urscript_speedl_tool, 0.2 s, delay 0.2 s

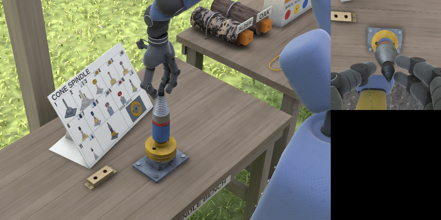R -11 966 1312, 3 100 1, 69 -3 73, 28, tips 0 -26 177, 15 24 178, -15 24 178. Base. Camera 1297, 0 62 78, 100 -1 0

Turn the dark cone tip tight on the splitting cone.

speedl(in_tool([-0.002, 0.004, 0.002, -0.01, 0.08, -1.39]), a=5)
rq_move(228)
set_thumb([0.000, 0.025, 0.000])
set_index([0.000, -0.052, -0.003])
set_middle([0.000, -0.051, 0.001])
set_base([0.000, 0.000, 0.00])
